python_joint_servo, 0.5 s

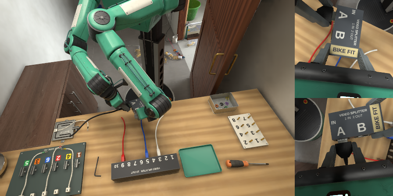R joints 61 -8 -69 64 -107 88 -83, 550 211 172, -24 28 -93, 54 83 12, 39. L joints 93 -23 119 95 -88 -92 -19, 549 312 168, -12 -49 -87, -81 55 -19, 65. Torso joints 805. Camera 850 552 830, -49 -33 -81, -48 87 -6
right.servo_j([1.070, -0.146, -1.203, 1.111, -1.873, 1.539, -1.452])
right.gripper.move(0.039)
left.servo_j([1.626, -0.403, 2.082, 1.663, -1.536, -1.599, -0.328])
left.gripper.move(0.065)
torso.move(0.805)

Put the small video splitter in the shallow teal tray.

right.servo_j([1.068, -0.148, -1.207, 1.120, -1.874, 1.538, -1.446])
right.gripper.move(0.029)
left.servo_j([1.630, -0.398, 2.086, 1.659, -1.527, -1.607, -0.303])
left.gripper.move(0.055)
